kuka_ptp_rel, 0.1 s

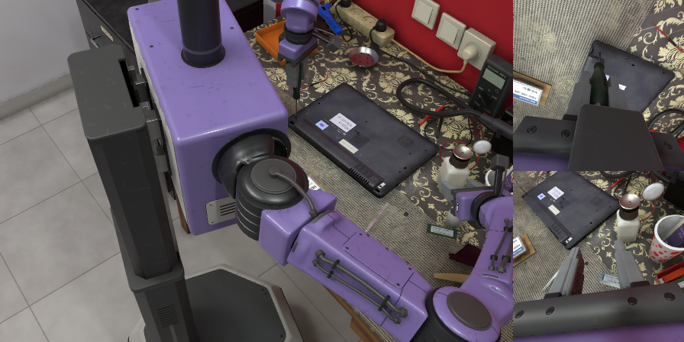R joints 86 66 70 103 -26 -41 112, 512 -168 178, 20 79 -58, 97 -24 0, 42. L joints 134 75 28 139 59 83 -22, 336 268 164, 0 -1 -100, 85 53 0, 23. Torso joints 784. Base. Camera -107 -685 1096, 21 59 -78, 94 -34 -1

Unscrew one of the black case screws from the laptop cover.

R: PTP_REL {A1 0.04, A2 0.03, A3 -0.03, A4 0.08, A5 -0.07, A6 0.04, A7 0.05}
L: PTP_REL {A1 1.53, A2 -0.47, A3 -1.67, A4 -0.06, A5 0.60, A6 -0.84, A7 -12.51}
L: GRIP(0.3)
